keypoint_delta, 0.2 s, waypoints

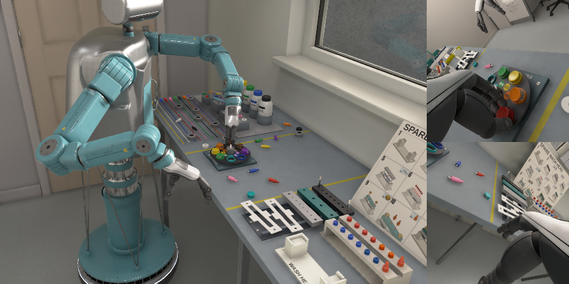R -69 666 962, 0 100 0, 100 0 0, 96, tips 15 -12 123, 23 106 124, 6 106 125. L 70 681 1361, 0 100 0, -5 0 100, 18, tips 15 -28 124, 23 -61 125, 6 -61 125. Base. Camera 725, 1 45 89, 100 -1 0

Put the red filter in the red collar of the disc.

R501501500 L500501500497500506501501497t500501500i500499500m500498500 B500500500
